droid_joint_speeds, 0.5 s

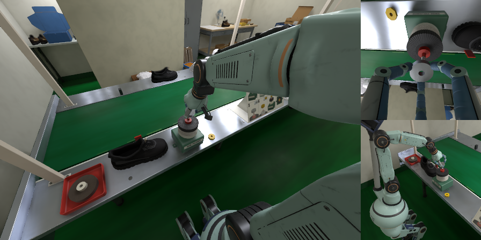R joints 14 -14 119 4 39 -74, 405 -90 248, 42 -9 -90, 49 86 14, 42, tips 0 -27 146, 26 15 146, -26 15 146. Torso joints 165. Base. Camera 51 169 618, 62 -35 -70, -50 -87 0

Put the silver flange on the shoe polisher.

[-0.02, 0.13, -0.11, -0.02, 0.19, 0.04, 0.81, 0.000, 0.000, 0.000, 0.000, 0.000, 0.000, 0.000, 0.000, 0.000, 0.000, 0.000, 0.000, 0.000]
